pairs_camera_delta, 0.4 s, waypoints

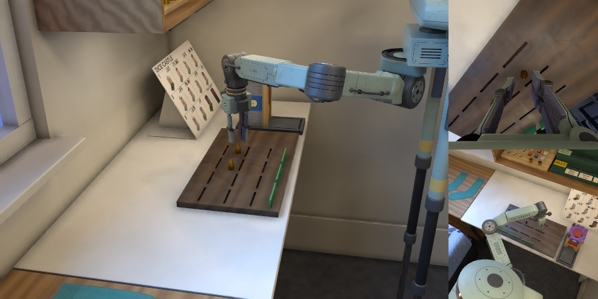R 43 -45 1698, 3 90 43, 86 -24 46, 32. Base. Camera 770, -3 -90 -43

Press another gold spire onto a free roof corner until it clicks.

position x=+2 y=+26 z=+14 rotation rx=+0.0 ry=+0.1 rz=+0.1
